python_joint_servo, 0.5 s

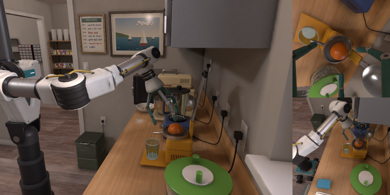R joints 88 14 -71 70 -123 90 -121, 726 18 238, 47 -4 -88, 87 -13 47, 115, tips 0 -82 200, 47 27 200, -48 28 200. Torso joints 458. Camera 689 -831 571, -9 96 -27, 100 9 0
arm.servo_j([1.536, 0.251, -1.247, 1.222, -2.141, 1.579, -2.116])
arm.gripper.move(0.115)
arm.move_thumb(0.000, -0.082, 0.200)
arm.move_index(0.047, 0.027, 0.200)
arm.move_middle(-0.048, 0.028, 0.200)
torso.move(0.458)

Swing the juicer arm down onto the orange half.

arm.servo_j([1.550, 0.349, -1.272, 1.652, -2.371, 1.633, -1.598])
arm.gripper.move(0.122)
arm.move_thumb(0.000, -0.077, 0.199)
arm.move_index(0.053, 0.031, 0.200)
arm.move_middle(-0.054, 0.031, 0.199)
